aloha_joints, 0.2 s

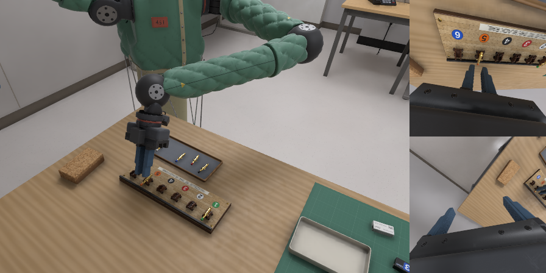R joints -20 120 22 100 117 -84 20, 691 -568 297, 0 0 -100, 0 100 0, 110. L joints 89 12 -94 96 62 -66 36, 797 -242 60, 44 -29 -85, 77 61 19, 16. Torso joints 543. Camera 1333 -269 602, -73 27 -63, 32 95 3
[1.551, 0.203, -1.638, 1.668, 1.075, -1.160, 0.623, 0.15, -0.353, 2.094, 0.390, 1.754, 2.045, -1.469, 0.353, 1.00, 0.543]

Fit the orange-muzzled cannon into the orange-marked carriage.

[1.583, 0.195, -1.611, 1.651, 1.214, -1.242, 0.556, 0.24, -0.353, 2.094, 0.390, 1.753, 2.045, -1.469, 0.352, 1.00, 0.543]
